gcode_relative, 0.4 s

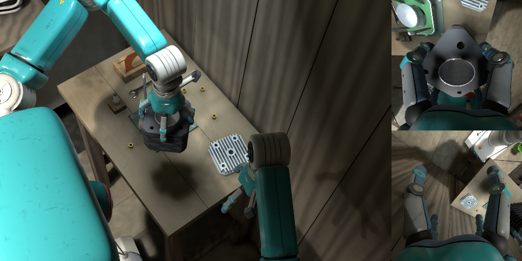R 454 -160 318, 0 0 -100, -1 100 0, 126, tips 0 -73 123, 72 0 123, 0 72 123, -72 0 123. L 373 122 290, 0 0 -100, 84 -55 0, 102, tips 0 58 124, 58 0 124, 0 -57 124, -57 0 124. Base. Camera 94 -497 1399, 26 43 -86, 89 -45 4

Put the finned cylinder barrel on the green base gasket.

T2 G91 G1 X12.2 Y51.0 Z57.5 A0.3 B0.5 C24.1 S86.5
